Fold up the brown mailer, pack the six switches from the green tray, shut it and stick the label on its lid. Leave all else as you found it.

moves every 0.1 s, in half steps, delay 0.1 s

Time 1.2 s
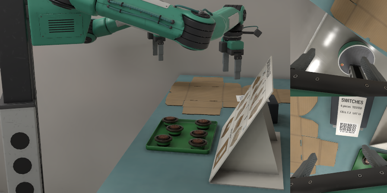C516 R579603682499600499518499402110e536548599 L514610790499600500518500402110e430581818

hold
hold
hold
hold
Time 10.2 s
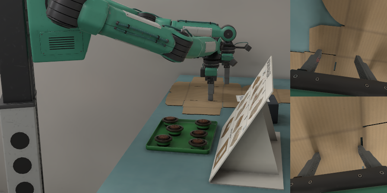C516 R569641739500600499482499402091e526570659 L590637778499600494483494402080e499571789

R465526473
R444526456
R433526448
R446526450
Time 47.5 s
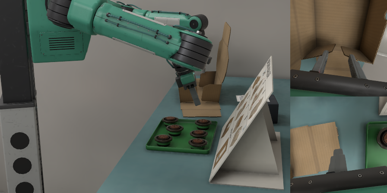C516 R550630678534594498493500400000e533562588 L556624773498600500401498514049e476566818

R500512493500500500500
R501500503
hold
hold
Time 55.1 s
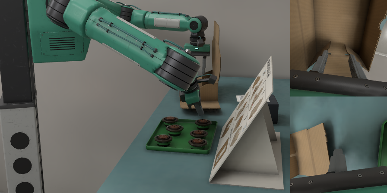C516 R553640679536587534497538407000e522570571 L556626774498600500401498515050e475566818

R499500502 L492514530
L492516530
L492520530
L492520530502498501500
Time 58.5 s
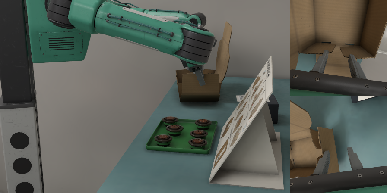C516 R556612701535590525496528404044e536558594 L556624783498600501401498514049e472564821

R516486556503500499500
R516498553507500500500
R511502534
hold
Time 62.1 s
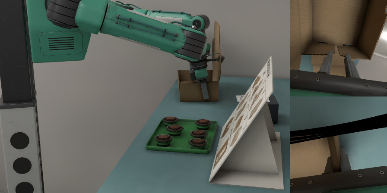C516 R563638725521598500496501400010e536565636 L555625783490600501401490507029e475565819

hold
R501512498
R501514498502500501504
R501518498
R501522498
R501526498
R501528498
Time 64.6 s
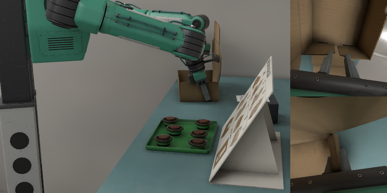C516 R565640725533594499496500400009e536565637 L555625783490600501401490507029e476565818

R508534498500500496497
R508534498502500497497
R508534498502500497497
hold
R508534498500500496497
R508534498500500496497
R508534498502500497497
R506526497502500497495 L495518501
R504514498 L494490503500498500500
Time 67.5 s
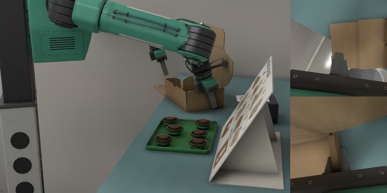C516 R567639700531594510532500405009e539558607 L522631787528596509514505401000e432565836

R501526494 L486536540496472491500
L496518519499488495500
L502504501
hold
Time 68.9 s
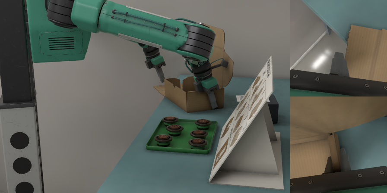C516 R567639700531594510533500405009e539559607 L520641795533594505534493406000e425564837

L505540496470502488500
L503530488469500489500
L505520482471500490500e495496501
L507506483483500493500
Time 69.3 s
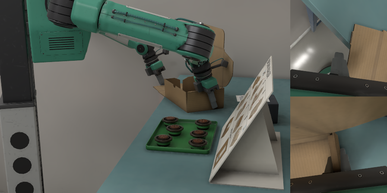C516 R567639700531594510533500405009e539559607 L521648794541590487532472410000e421564837

L506492485
L503482488
L501474494
L500468496
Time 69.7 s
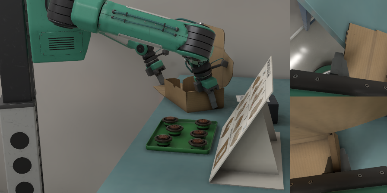C516 R567639700531594510533500405009e539559607 L523648792543588480531464412000e421563837

L502464492
L505460487
L506458481
L510458474
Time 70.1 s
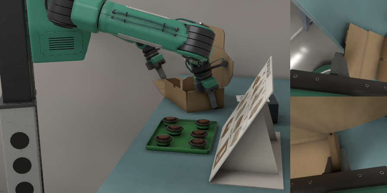C516 R567639700531594510533499405009e539559607 L523639790543588480531465412000e420560838

L512456468
L514450464502500501500
L515444462503500502500
L515442465505500503500
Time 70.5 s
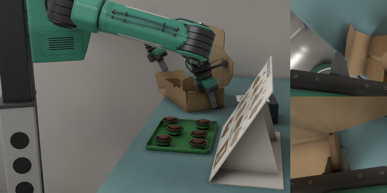C516 R567639700531594510533499405009e539559607 L525630786543588481532465412000e422559838

L517442466508500502522
L523444460508500502500
L529450454508500502534
L533460454
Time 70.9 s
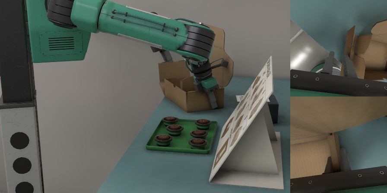C516 R567640700531594510533500405009e539559607 L528617778541590485532470410022e429562837

L534472453502500501523e557524482
L535486451498500499500e549524482
L533496454495500497500
L520500473
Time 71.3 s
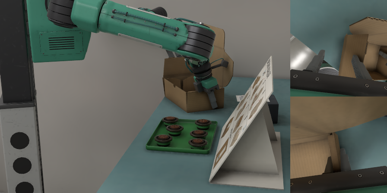C516 R567640700531594510533500405009e539559607 L536611767541590486532471410066e441567833

L507500488498500499500
hold
hold
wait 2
L513514477494500499522
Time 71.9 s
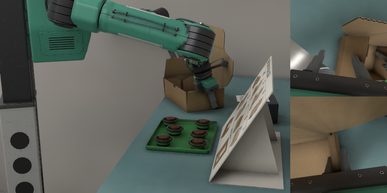C516 R567640700531594510533500405009e539559607 L538611765542590484532470410066e444569832

L524530458489500496539
L524544454487500495500
L518548457489500496521
L513536461492500498500
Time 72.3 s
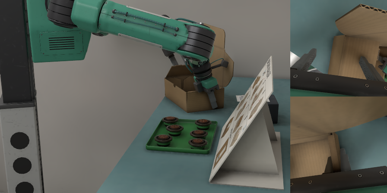C516 R567640700531594511533500405009e539559607 L542617758544587478531462413105e446575828

L511522465498500499482
L511512469
L508506477500500500474
L505500484
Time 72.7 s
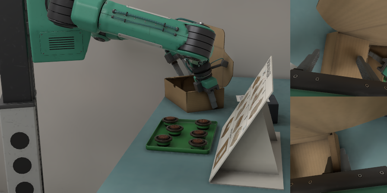C516 R567640700531594510533499405009e539558607 L544623750545586475531459414079e449581824

L504502489502500501485
L504516493510502506500
L504532500517502510489
L505538503522502515500
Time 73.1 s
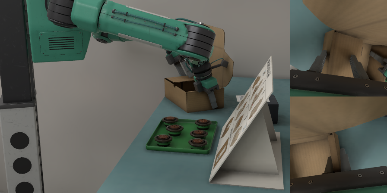C516 R567640700531594510533499405009e539559607 L545625749543588479531464412049e452582822

R500526496502498497500 L507542500522502517495
L506540501522502517500
L505546499522502517495
L506540501522502517497
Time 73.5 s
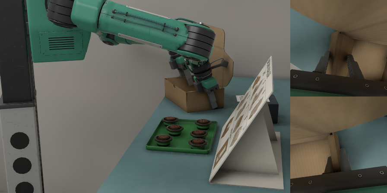C516 R567640700531594510533499405009e539559607 L546632750533594492533480408042e460584817

L505534499519500515500
L504524500512500511496
L501514503508500507494
L500510504502500504500
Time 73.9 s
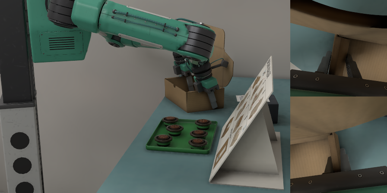C516 R567640700531594510533499405009e539558607 L546639751520598506533499406034e468585811

L498510508501500503488e499494506
L496510514500500500500
L495512516
L496512514503500502490
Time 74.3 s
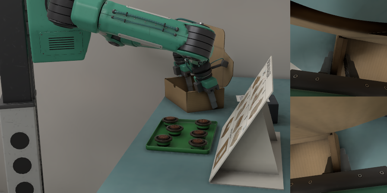C516 R567640700531595510533499405009e539559607 L546639751520598505533498406026e468584812

L497512512503500502490
L497514510506500501490
L497516510506500501490
L499520506505500503491
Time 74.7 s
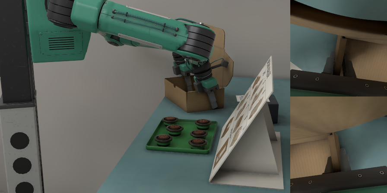C516 R567640700531595510533499405009e539559607 L546639752521598505533497406019e467584813

L499524506505500503492
L501526503503500502493
L500526500
L501528498
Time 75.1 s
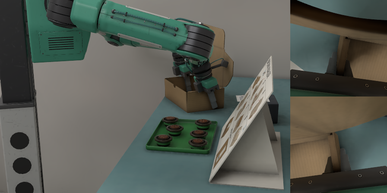C516 R567640700531595510533499405009e539559607 L545640753520598507533500406009e467584813

hold
L501526498499500502497
L501526498499500502497
L501526498497500501497
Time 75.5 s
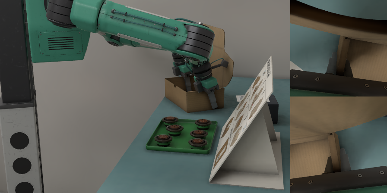C516 R567640700531595510533499405009e539559607 L545640753520598507533500406009e467584813

L501526498497500501497
L501526498499500502497
L501526498499500502497
L501526498499500502497
L501526498499500502497
L501526498499500502497
L501526498497500501497
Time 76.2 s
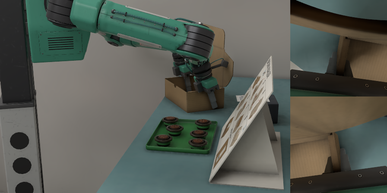C516 R567640700531595510533499405009e539559607 L545640753520598507533500406009e467585813

L501526498497500501497
hold
L503526499500500500500
L507526500501500494500
L511526502504500486500
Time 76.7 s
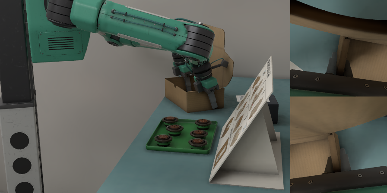C516 R567640700531595510533499405009e539559607 L545640753520598507533500406009e467585813

L514524504506500482500
L516522505504498481510
L514516504504498486503
R500526496 L508508502502500492500
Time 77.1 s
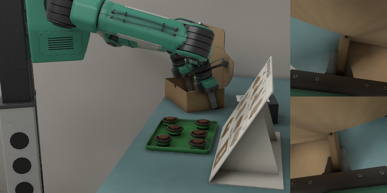C516 R567640700531595510533499405009e539559607 L547641754527596510533500406010e466586813

L506514501
L506520501
hold
L505520503
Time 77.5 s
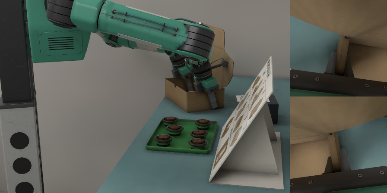C516 R567640700531595510533499405009e539559607 L548641754531594511533500406013e465586813

hold
hold
R500520496502498497521 L501514503501500498518
R499508497 L499502502
R498478496 L499472502
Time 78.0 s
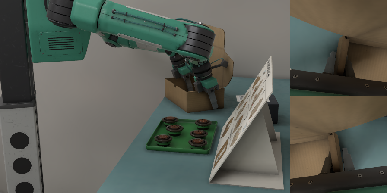C516 R567640700531595510533499405029e539559607 L547641754531595510533500406027e465586813

R500442496 L500438500
R497418498 L495416497
R493416496 L490416497
R496418491 L491420504e514468512
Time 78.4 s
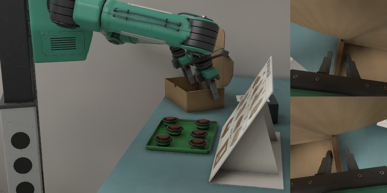C516 R567627699532594511533500406030e540553604 L548628754532594511533500406031e466582815

R499428478499500502508 L488428514499500502508e506464517
R500450447497500505500 L469448538500500504500
R498472418498500508510 L449470561498500508507
R498484404498502508500 L436484572497500510500
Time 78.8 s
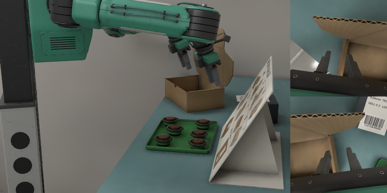C516 R567614694531595510533499406038e540544597 L544615759531595511533500406039e465575820

R497488401497502510507 L436488572497500510507
R498490402497500510500 L439490574497500510500
R500490403497500510507 L440490576498500511508
R499490401497502510500 L438488575498500511500
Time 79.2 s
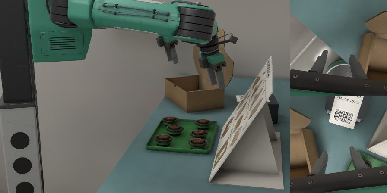C516 R567611670523597508533500406060e534541579 L529612777523597508533500406061e448567831

R498490407497502510500 L442490568497500510500
R499492442 L464492542
L486498513
R500502500
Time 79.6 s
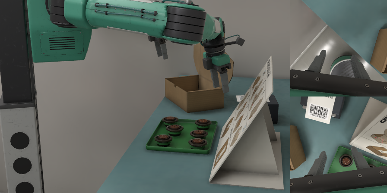C516 R567609654518598507532501405060e527538564 L519610789518598506533500406061e433557838

hold
hold
hold
R496498495 L497496498
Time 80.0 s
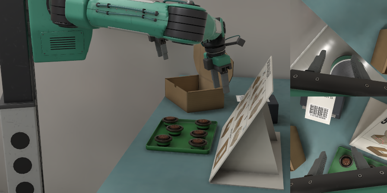C516 R567609654518598506532500405060e527538565 L520610789518598506533500406061e433557838

R497498494 L494498499
R496498495
hold
L498498499
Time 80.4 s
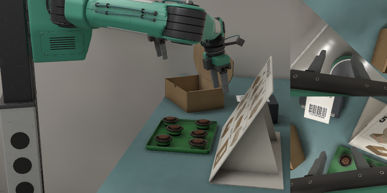C516 R566609654518598506532500405060e526538564 L519610789518598506533500406061e432557838

hold
B499500501
B492496507
B479489517
B465482528
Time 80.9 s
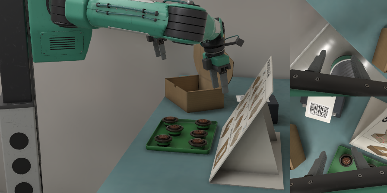C516 R566610655518598506533500406060e526538564 L516610790517598506535500406061e430557837

B457478534
B456476535
B460479532
B471485524
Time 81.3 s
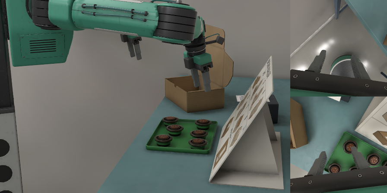C516 R549608656518598509543500410060e521538562 L486609785518598508544500410061e399556826

B486492513
hold
hold
hold
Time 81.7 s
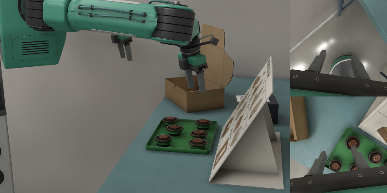C516 R546609657517598509546500411060e520538563 L479610784517598509547500412061e386557819

L491494495500500500500
hold
hold
hold
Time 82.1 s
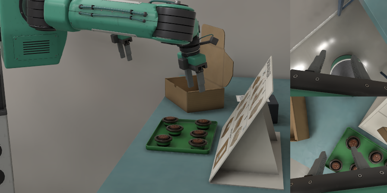C516 R546609657517598509546500411060e520538562 L478609784517598509547500412061e386557819

hold
hold
R481502495506518499503
R463504491511536496505
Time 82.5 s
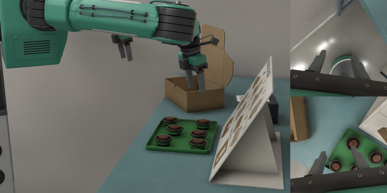C516 R546609657517598509546500411060e520538562 L479610784516598509547500412061e386557819

R459506490512542497500
R462508490512542497500
R461510492512542497500
R461508492512542497505
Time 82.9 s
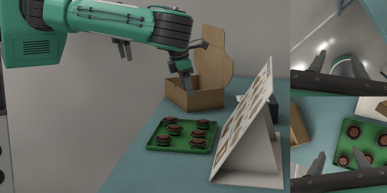C516 R537611656523597512514509401065e517542558 L479610784516598509547500412061e386557819

R459508490512542497500
R461508492514542498503
R461510492514542498500
R462516490512542497500
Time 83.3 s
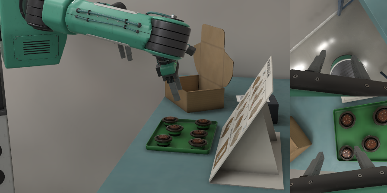C516 R529613654529595513482519403073e515546556 L479610784516598509547500412061e386557819

R468536492510534497500e496528505
R474552494507526498500
R484536498504514498500
hold
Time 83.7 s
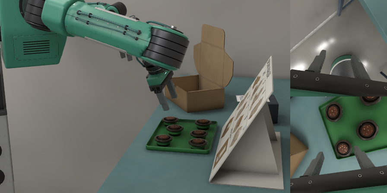C516 R523622653534593511460525412073e514553556 L479610784516598509547500412061e386557819

hold
hold
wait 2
R501500498
hold
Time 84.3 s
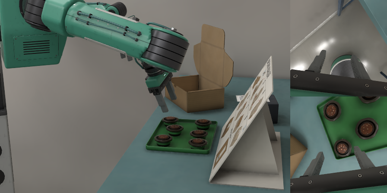C516 R522622653534593511460526412073e514554556 L479610784516598509547500412061e386557819

hold
R498498499
hold
R498502499
R499524502
R499546504500500503500
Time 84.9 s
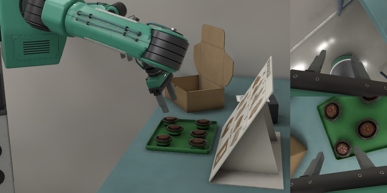C516 R523623653535593511460526412073e514554556 L479610784516598509547500412061e386557819

R500556503
R499552502
R497540500
R497526500
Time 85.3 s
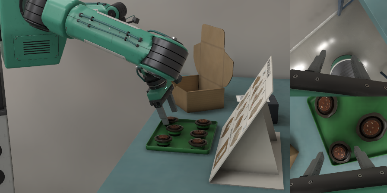C516 R523635654533594511460525412073e513560558 L479610784516598509547500412061e386557819

R498514499
hold
hold
R498500499500500500471
hold
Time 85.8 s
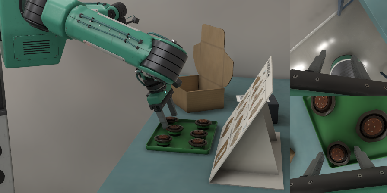C516 R523638654533594511460525412073e513562559 L479610784516598509547500412061e386557819

hold
hold
hold
hold
R500462497
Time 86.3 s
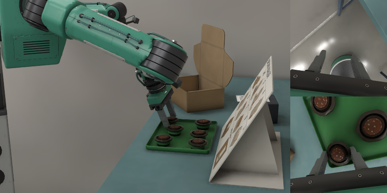C516 R523638654533594511460525412054e513562559 L479610784516598509547500412061e386557819

R500428500
R504418514e518460509
R509426533e526466528
R520442559e532480556
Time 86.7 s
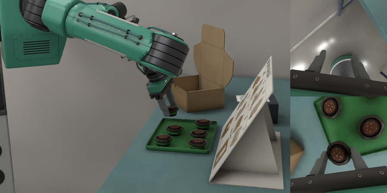C516 R523628654533594511460525412054e515556559 L479610784516598509547500412061e386557819

R527460578e536490577
R530470588
R530472591501500498500
R530476591
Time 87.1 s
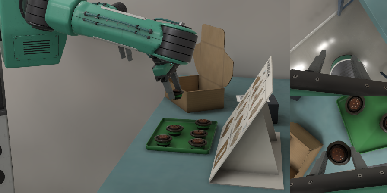C516 R528617669533594511460525412054e522553574 L479610784516598509547500412061e386557819

R532478592
R530482591501500498500
R531488589
R532492592
